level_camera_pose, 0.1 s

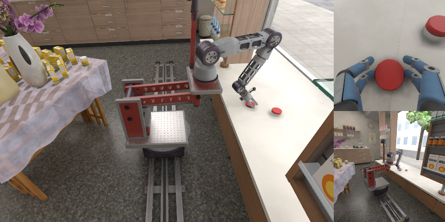R 673 1008 1221, 64 75 14, 22 0 -98, 64, tips 18 -41 147, 18 38 147, -18 43 147, -18 -43 147. Base. Camera 1035, -3 66 75, 100 4 0
R668752555564575514522500402064t500500500i500500500m500500500r500500500 B500500500

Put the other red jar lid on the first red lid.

R668751555564575514522500402035t500507499i500490497m500487498r500514498
